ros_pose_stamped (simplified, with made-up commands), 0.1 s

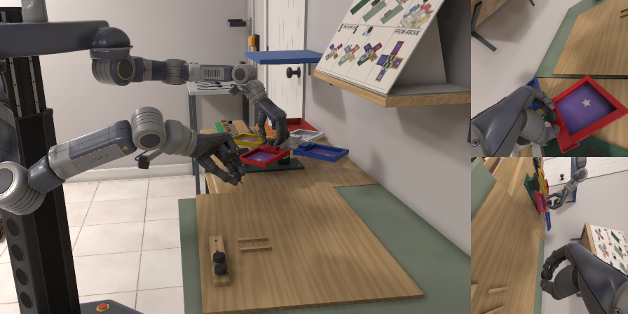R 630 34 158, 64 28 -72, -21 96 19, 18, tips 15 29 124, 24 62 126, 7 63 125, -10 43 56, -22 42 51. L 484 485 109, -1 0 -100, -100 6 1, 30, tips 15 -24 124, 24 -69 125, 6 -70 126, -10 -40 63, -22 -41 55. Base. Camera 1159 -792 517, -51 80 -31, 85 53 -2
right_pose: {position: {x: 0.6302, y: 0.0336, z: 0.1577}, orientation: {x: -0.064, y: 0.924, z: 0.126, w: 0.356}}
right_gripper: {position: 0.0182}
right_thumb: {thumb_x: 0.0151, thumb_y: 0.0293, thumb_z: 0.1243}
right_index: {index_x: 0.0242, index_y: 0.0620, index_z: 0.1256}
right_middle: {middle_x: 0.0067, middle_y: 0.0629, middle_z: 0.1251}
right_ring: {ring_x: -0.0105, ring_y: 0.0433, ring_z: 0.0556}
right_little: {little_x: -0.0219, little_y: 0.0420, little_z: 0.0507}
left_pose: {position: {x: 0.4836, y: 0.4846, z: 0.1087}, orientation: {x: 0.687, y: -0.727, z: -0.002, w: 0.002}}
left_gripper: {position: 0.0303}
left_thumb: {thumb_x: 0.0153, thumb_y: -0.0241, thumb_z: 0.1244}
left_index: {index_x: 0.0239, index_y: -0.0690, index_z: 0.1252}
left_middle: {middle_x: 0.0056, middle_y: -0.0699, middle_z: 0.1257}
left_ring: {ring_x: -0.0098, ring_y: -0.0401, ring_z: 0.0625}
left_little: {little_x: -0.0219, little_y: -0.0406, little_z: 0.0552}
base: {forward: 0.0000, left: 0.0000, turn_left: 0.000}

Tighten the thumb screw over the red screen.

right_pose: {position: {x: 0.6303, y: 0.0341, z: 0.1575}, orientation: {x: -0.065, y: 0.924, z: 0.126, w: 0.355}}
right_gripper: {position: 0.0036}
right_thumb: {thumb_x: 0.0174, thumb_y: 0.0433, thumb_z: 0.1203}
right_index: {index_x: 0.0222, index_y: 0.0525, index_z: 0.1228}
right_middle: {middle_x: 0.0063, middle_y: 0.0591, middle_z: 0.1240}
right_ring: {ring_x: -0.0103, ring_y: 0.0429, ring_z: 0.0556}
right_little: {little_x: -0.0212, little_y: 0.0412, little_z: 0.0512}
left_pose: {position: {x: 0.4837, y: 0.4850, z: 0.1086}, orientation: {x: 0.802, y: -0.597, z: -0.002, w: 0.004}}
left_thumb: {thumb_x: 0.0151, thumb_y: -0.0238, thumb_z: 0.1244}
left_index: {index_x: 0.0239, index_y: -0.0692, index_z: 0.1251}
left_middle: {middle_x: 0.0056, middle_y: -0.0700, middle_z: 0.1257}
left_ring: {ring_x: -0.0099, ring_y: -0.0401, ring_z: 0.0637}
left_little: {little_x: -0.0217, little_y: -0.0401, little_z: 0.0573}
base: {forward: -0.0001, left: -0.0001, turn_left: 0.000}
